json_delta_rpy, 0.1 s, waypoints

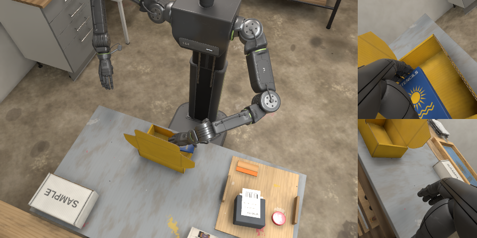R 342 -384 1046, 0 0 -100, 90 44 0, 81, tips 12 -11 103, 18 89 104, 3 89 105, -10 90 102, -24 87 86. L 521 73 987, -1 1 -100, -15 99 1, 81, tips 14 21 98, 18 -97 100, 4 -96 102, -10 -96 99, -23 -90 85. Base. Camera 1042 275 2109, -49 -20 -85, -37 93 -1

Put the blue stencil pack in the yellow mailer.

{"right": {"position": {"x": -0.3, "y": 0.8, "z": 0.2}, "rotation": {"roll": 0.2, "pitch": 0.2, "yaw": 0.5}, "grip": 0.99, "thumb": {"thumb_x": 0.1, "thumb_y": 0.2, "thumb_z": -0.2}, "index": {"index_x": -0.1, "index_y": -0.7, "index_z": 0.3}, "middle": {"middle_x": 0.1, "middle_y": 0.2, "middle_z": 0.0}, "ring": {"ring_x": 0.1, "ring_y": 0.2, "ring_z": -0.1}, "little": {"little_x": 0.0, "little_y": 0.1, "little_z": 0.0}}, "left": {"position": {"x": -0.5, "y": -30.6, "z": -6.2}, "rotation": {"roll": -0.6, "pitch": -0.4, "yaw": -6.9}, "thumb": {"thumb_x": -2.5, "thumb_y": -4.2, "thumb_z": 1.0}, "index": {"index_x": -0.3, "index_y": 7.9, "index_z": 3.2}, "middle": {"middle_x": 0.6, "middle_y": 6.4, "middle_z": 1.6}, "ring": {"ring_x": 0.7, "ring_y": 5.7, "ring_z": 1.9}, "little": {"little_x": -0.2, "little_y": 0.0, "little_z": -0.2}}, "base": {"forward": -0.2, "left": -0.7, "turn_left": 0.0}}
